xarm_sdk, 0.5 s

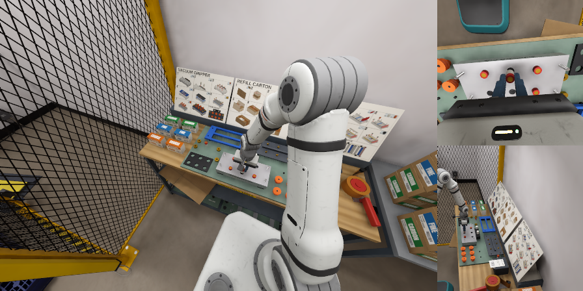R 391 242 887, -1 0 -100, -10 99 0, 18. Base. Camera -9 184 1574, 55 28 -79, 46 -89 0
arm.set_servo_cartesian([391.5, 241.8, 886.6, -180.0, -0.3, -174.1])
arm.set_gripper_position(141)
base.move(0.0, 0.0, 0.0)

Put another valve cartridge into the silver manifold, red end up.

arm.set_servo_cartesian([390.3, 242.6, 869.5, -180.0, -0.3, -174.1])
arm.set_gripper_position(1)
base.move(0.2, 0.0, 0.0)
